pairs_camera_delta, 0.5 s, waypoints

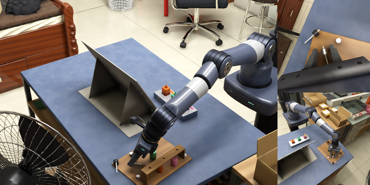R -23 253 1593, -48 71 50, 25 -44 86, 37. Base. Camera 1150, -1 -82 -57

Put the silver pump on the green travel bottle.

position x=-4 y=+5 z=+3 rotation rx=-0.2 ry=-0.5 rz=-0.2 grip=-37 | base forward=+0 left=+0 turn_left=+0.0
